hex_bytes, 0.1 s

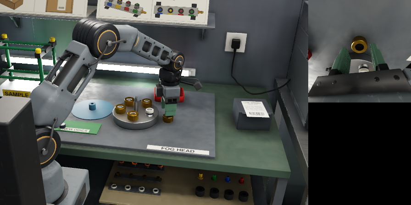R 67 635 1163, 0 100 0, 19 0 -98, 47. Base. Camera 698, 1 47 88, 100 -3 0

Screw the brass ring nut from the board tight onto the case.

8007FF80480080080080F800800800
